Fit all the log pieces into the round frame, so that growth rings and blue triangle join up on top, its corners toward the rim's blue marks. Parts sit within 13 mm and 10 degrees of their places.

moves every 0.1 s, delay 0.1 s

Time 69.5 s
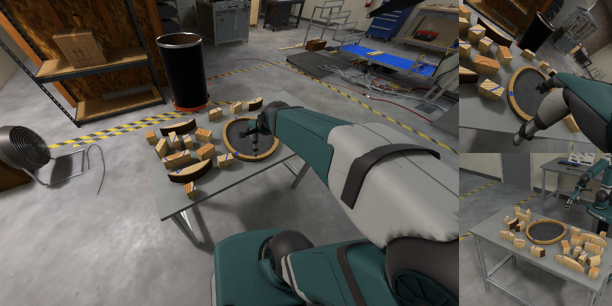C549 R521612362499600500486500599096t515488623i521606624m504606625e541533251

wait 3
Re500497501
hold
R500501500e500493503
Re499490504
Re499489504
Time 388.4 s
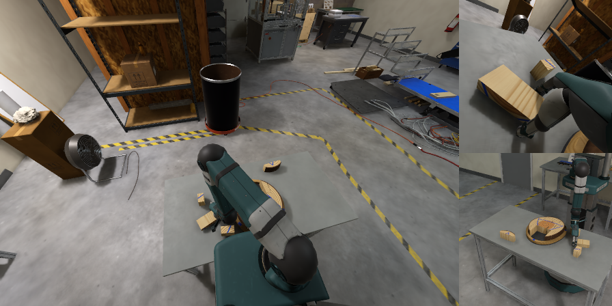C549 R477738334495600496442500582081t515499625i521595627m504595625e485600332

Rt500503500i500504498m500495500
Ri500504498
Ri500505498m500495500
Rt500503500m500495500
Rm500495500
Rt500503499m500495500
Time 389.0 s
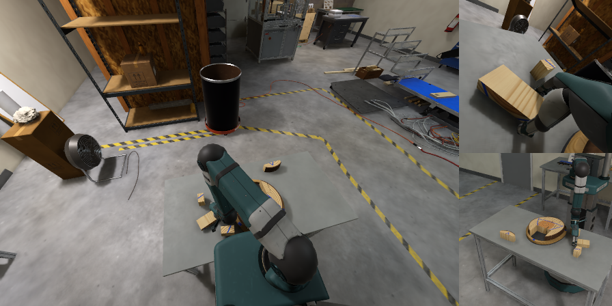C549 R477738334495600496442500582074t515503625i521595627m504588625e485600332

Rt500503500i501509498m500495500
Rt500503500m500495500
Rt500505500m500495500
Rt500504500i500504499m500495500
Rt500504500m500495500
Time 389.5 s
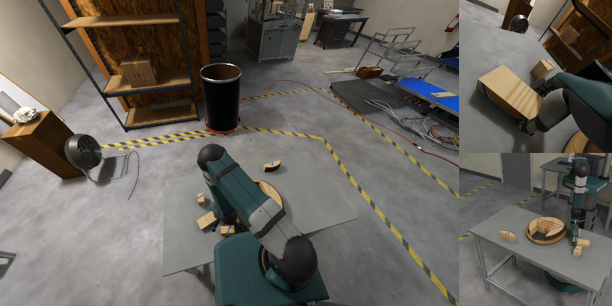C549 R477738334495600496442500582069t515508625i521602626m504581625e485600332

Rt500505500i500497501m500498500
Rt501517499i499489503m500495499
Rt502528496i499482504m500491498
Rt501527495i499484502m500489497
Rt500524495i500487501m500483496
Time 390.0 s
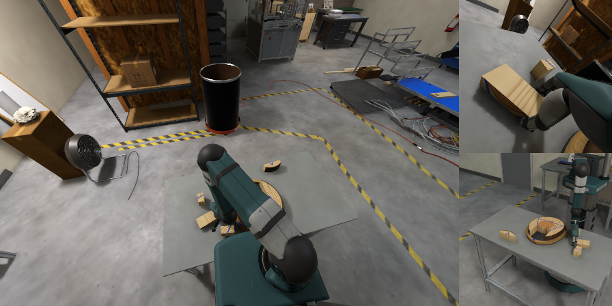C549 R477738334495600496442500582057t517515624i520590628m504584626e485600332

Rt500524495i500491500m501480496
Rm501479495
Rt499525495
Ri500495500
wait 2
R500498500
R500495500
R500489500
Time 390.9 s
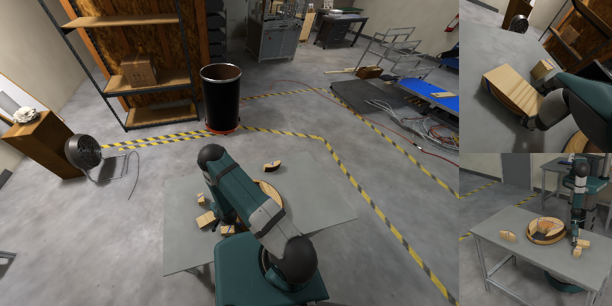C549 R477738334496600496442500582054t517515624i520585628m504583626e485600332

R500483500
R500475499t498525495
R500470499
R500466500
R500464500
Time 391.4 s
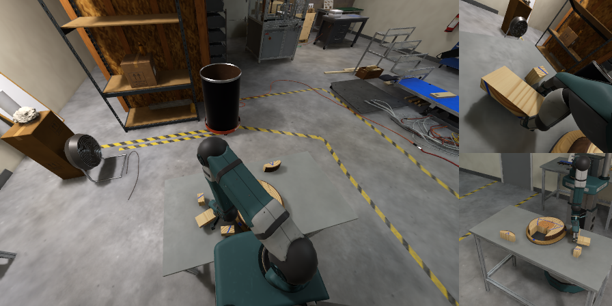C549 R477727334496600496442500582054t516515624i520585628m504583626e487589329

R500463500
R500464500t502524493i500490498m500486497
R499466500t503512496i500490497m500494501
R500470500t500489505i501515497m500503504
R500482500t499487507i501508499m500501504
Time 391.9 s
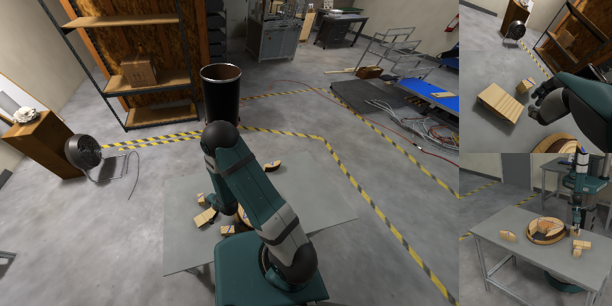C549 R477708334495600496442500582011t516543618i520575626m504563622e494568321

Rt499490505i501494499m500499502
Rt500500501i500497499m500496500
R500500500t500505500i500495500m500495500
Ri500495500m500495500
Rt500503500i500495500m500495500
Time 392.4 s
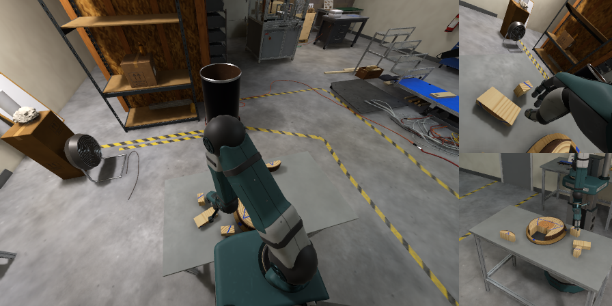C549 R477703334496600496442500582022t515533624i521579625m504561625e496563318

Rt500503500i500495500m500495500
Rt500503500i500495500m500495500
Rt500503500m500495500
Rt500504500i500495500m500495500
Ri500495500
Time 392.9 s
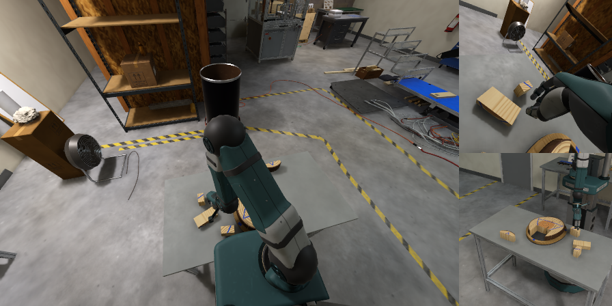C549 R477703334496600496442500582009t515538624i521570625m504553625e496563318

Rt500504500i500495500
hold
Rt499492502i500510501m499506501
Rt496464502i500534498m499527503
Rt499440494i500551490m499560496
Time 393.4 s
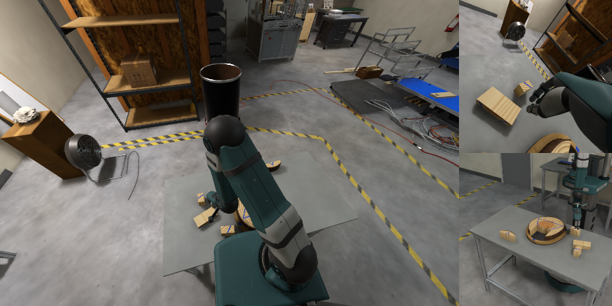C549 R477703334496600496442500582003t515541625i521566626m504552626e496563318

Rt499440486i500551482m500564487
Rt502456481m501550482
Rt500475484i500515490m501524486
Rt501489490i500506495
Rm500505496
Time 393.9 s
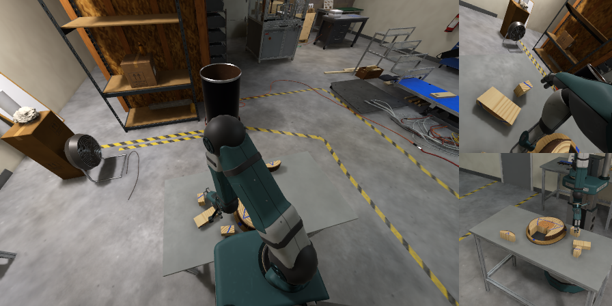C549 R477703334495600496442500582096t514468610i521627609m504626613e496563318

R500501498m500503497
R499503489497498498500t500499500
R498506478493496495500
R496510466489494492500
R494512458487491490500
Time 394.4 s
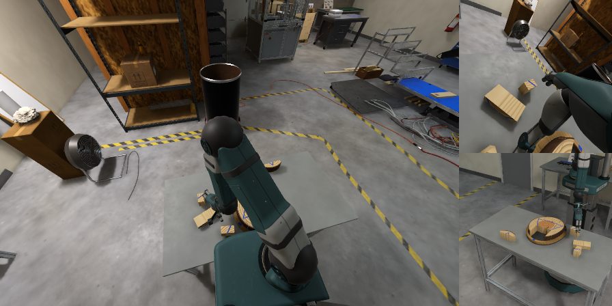C549 R477705329499600491440506580096t515464606i521630607m504630608e494563317

R493512455487490488500
R492512455487490487500
R494512457489490487500
R497513462491491489500
R498518474494494493500
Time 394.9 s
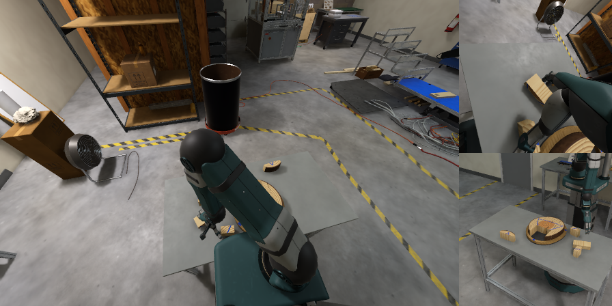C549 R475711306524593472432537563096t515464607i521630607m504630608e484564306

R499523486497497496500
R500526494
R500526498
R499526499
R499524501
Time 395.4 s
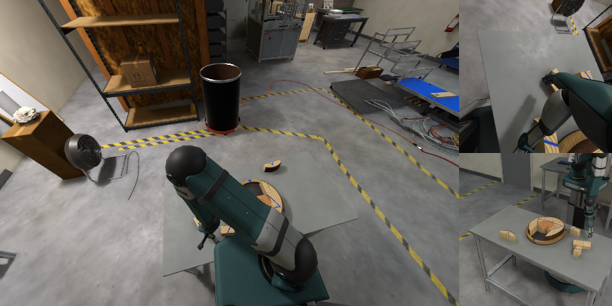C549 R475723298533589468432546557096t515464607i521630607m504630608e474576306

R497517504
R495509506500501500500
R493504508501501501500
R490502509501501502500
R489502509502501504500
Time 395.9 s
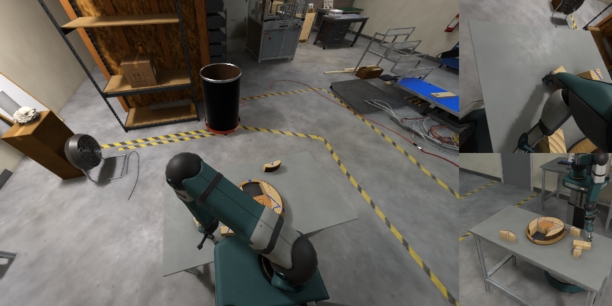C549 R473732301532589468432545558096t515464607i521630607m504630608e471584308

R488503508503500505500
R489503509503500505500
R490503509503501505500
R490503510503501505500
R490503511503501505500
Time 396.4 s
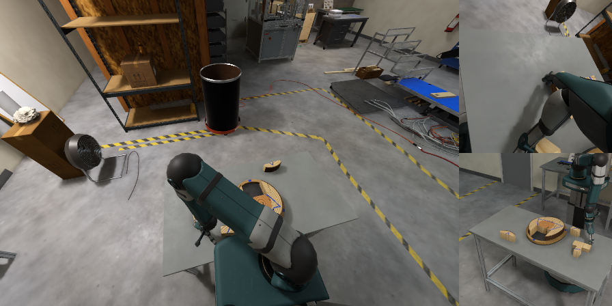C549 R466733306525593472429537560096t515464607i521630607m504630608e471586309

R491503512503502505500
R493503511503502505500
R495503509502501504500
R497501506502501502500
R499499500501500501500
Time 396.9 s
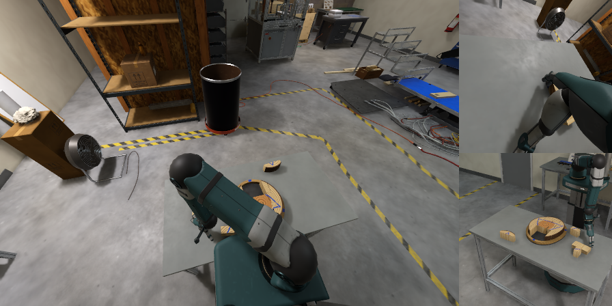C549 R462735311516596477428528564096t515464607i521630607m504630608e471589312

R500495495500498501500
R500486494
R500478495500499500500
R500472497
R500468499
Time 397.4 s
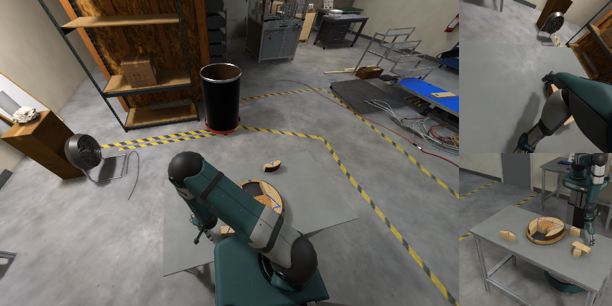C549 R461730310515596478427526563096t515464607i521630607m504630608e472584310

R501468500501499500500
R501473502502496500500
R501485507507490501500
R501495512511484502500
R501501514514481502500
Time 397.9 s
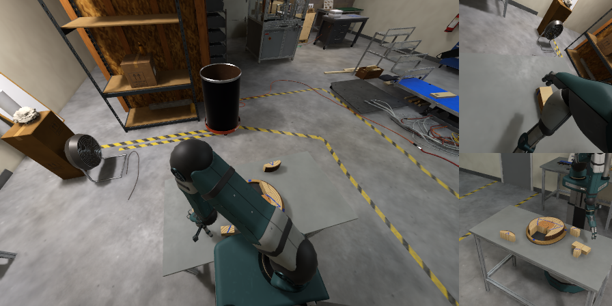C549 R461715312515597484422522558096t515464607i521630607m504630608e478570306

R500503515517480502500
R500503516518480502500
R500501516519480501500
R499500514519480500500
R499499513519482500500
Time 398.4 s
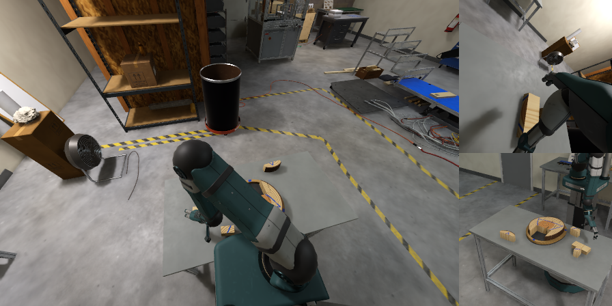C549 R461716321512597520405505529096t515464607i521630607m504630608e477574310

R499499510515486500500
R499499506510491499500
R500499503506495500500
R500499502503498500500
hold
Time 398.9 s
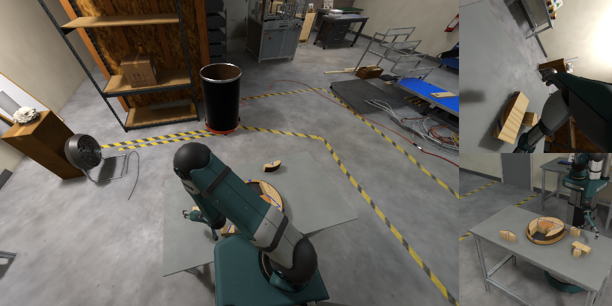C549 R460715326505589545400501507096t515464607i521630607m504630608e476579312

hold
R501500500500500500500
Rt500501501i500498502
Rt500505506i500492508m500496504
Rt501513511i500486512m500493508
Rt498520514i500481514m500482514
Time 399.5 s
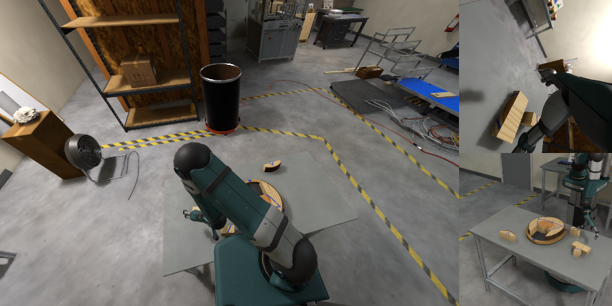C549 R460715327505589545400501507096t515467610i521626611m504628610e476579312

Rt501518510i500484510m500480513
Rt503512506i500492505m500485509
Rt501506503i500494503m500492504
hold
Rt499502501i500497501m500497500
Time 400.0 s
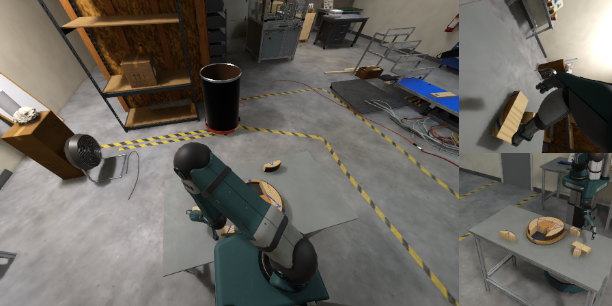C549 R460715327505589545400501507096t516488623i521607624m504607625e476579312

R502501501499503501500t499509501i500491501m500488500
R505501503496507503500m500489500
R511502507492515506500t500506501i500493500m500494500
R517504510488523510500i500497500m500498500
R519505512486528513500t500501500
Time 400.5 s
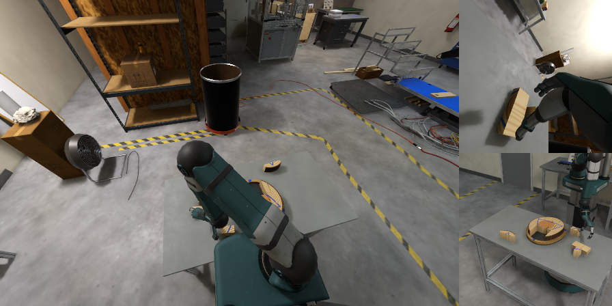C549 R464716328505593536403496523085t515496624i521596625m504596625e478579314

R519505512485530514500
R517505513485530515500t500501499
R516504513485530515500t500501500i500498500m500498500
R514503513485530516500i500500501m500499500
R512502514485531517500i500501500
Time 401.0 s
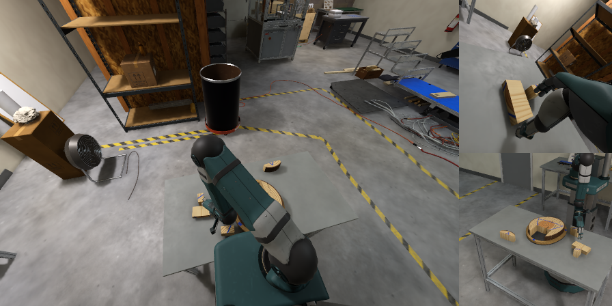C549 R472719334491599508434488574082t515498624i521594625m504595625e484584325

R510501515486530518500i500501500m500501500
R508500516486529518500
R506503515488526516500
R504508513490521513500
R501514510493514509500
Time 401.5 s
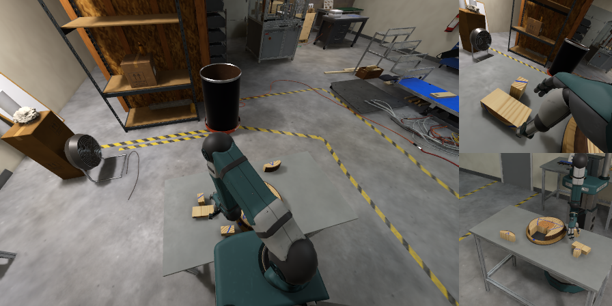C549 R474720341460592496484498599082t515498625i521595625m504595625e490587332

R499520505497506504500
R497522501
R494519500500499501500
R493517499500498500500
R492516499500498500500
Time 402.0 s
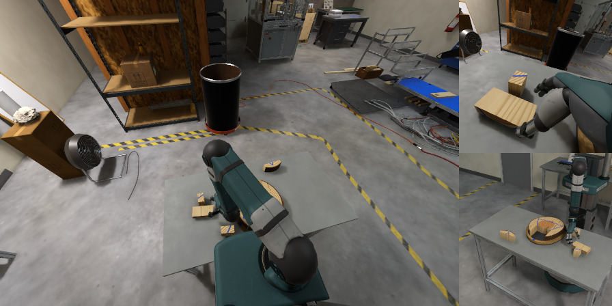C549 R472730342454589495492502600082t515498625i521595625m504596625e489598334

R492516499501498500500
R493515499501498500500
R494512499500498500500
R495508499
R498505500
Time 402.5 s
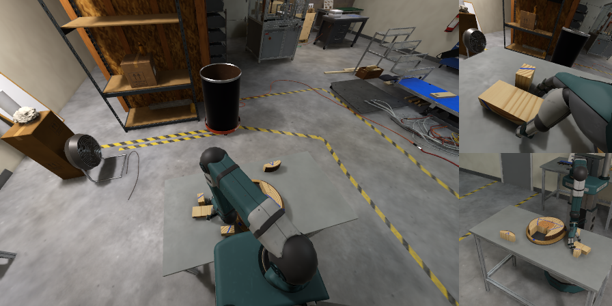C549 R468738342454589493488501599082t515498625i521595625m504596625e486606334

hold
R500500500
hold
Ri500499500m500499500
Rt500504500i500495500m500495500
hold
Ri500495500m500495500
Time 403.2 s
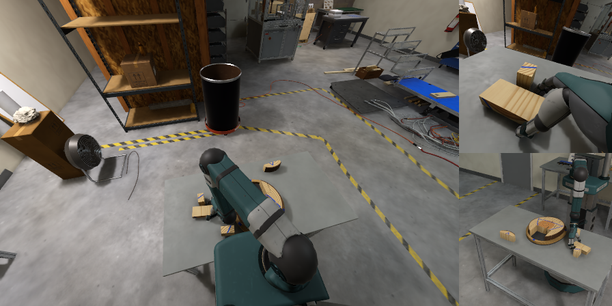C549 R468739342454589493488502599080t515499625i521594625m504594625e485607333

Rt500503500i500495500m500495500
Rt500503500i500495500m500495500
Rt500503500i500495500m500495500
Rt500503500i500495500m500495500
Rt500503500i500495500m500495500
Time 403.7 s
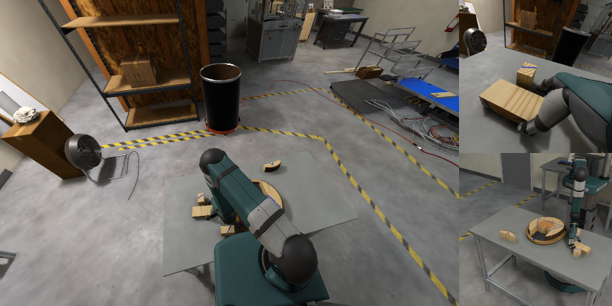C549 R468739342454589493488502599066t515504625i521586625m504586625e485607333

Rt500504500i500495500m500495500
Ri500495500m500495500
Rt500504500i500495500m500495500
Rt500501500i500499500m499500500
Rt500513499i500493499m500497499
Rt501524498i500487498m500494499
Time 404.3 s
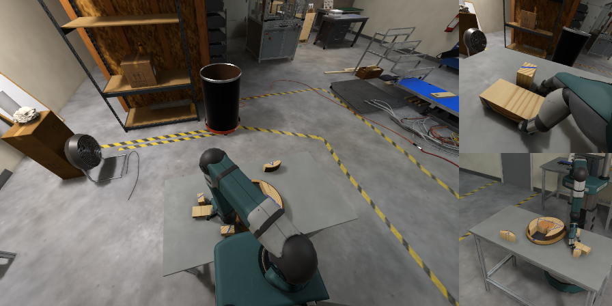C549 R468739342454589493488502599058t515507625i521579626m504580625e485607333

Rt502530496i499482497m501491498
hold
Rt502530495i499479496m500488498
hold
hold
Rt502531494i500480496
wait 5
R500498500
R500496500
R500493500
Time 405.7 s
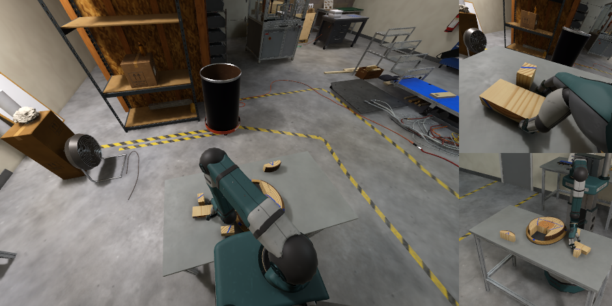C549 R468738342454589493488502599054t515509624i521578625m504579625e485607333

R500490500
R500487499
R500484499
R500479498
R500474498
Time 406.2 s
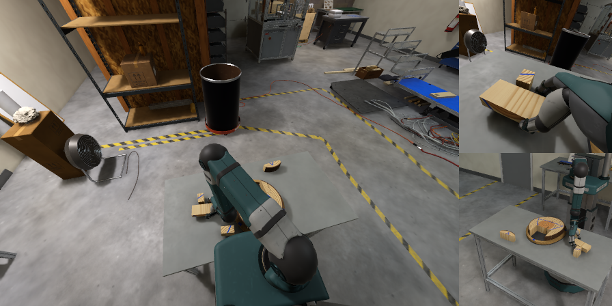C549 R468731342454589493488502599054t515509624i521578625m504579625e486601333

R500472498500499500500
R500472498
R500472497
R500471497
R500472498
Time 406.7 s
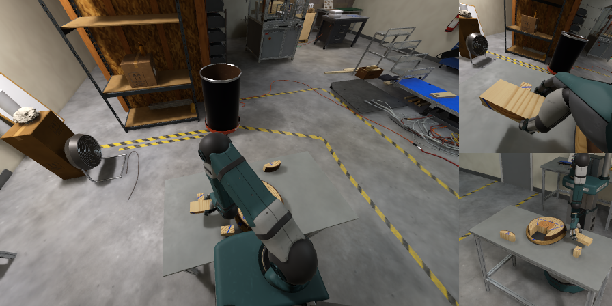C549 R468716340455589493487501599054t515509624i521578625m504579625e488585329

R500475498
R500482498
R500490499
R499494499
R499496500
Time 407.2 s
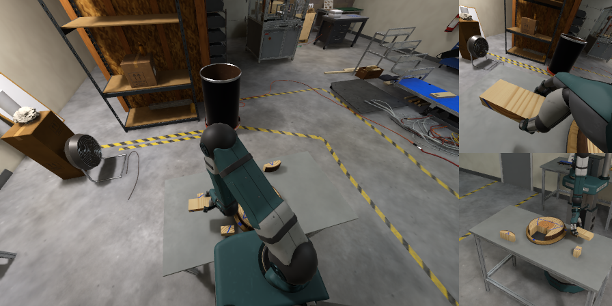C549 R469706340455589493487502599054t515509624i521578625m504579625e492573325

hold
hold
hold
B504500500
B516500500
B531500500
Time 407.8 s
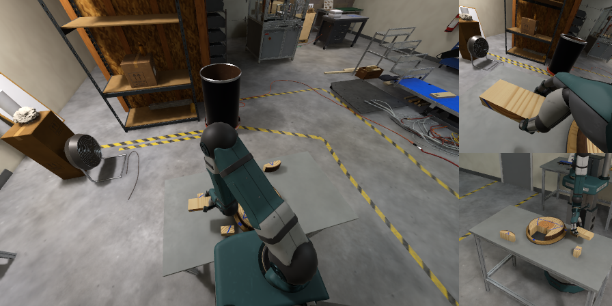C549 R468706340455589493487501599054t515509624i521578625m504579625e492572325

B544500500
B552500500
B554500501
B550500501
B539500500
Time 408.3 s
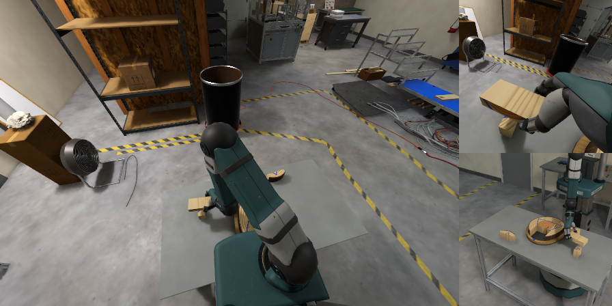C549 R468706340455589493487502599054t515509624i521578625m504579625e492573324

B524500500
B509500500
hold
hold
hold
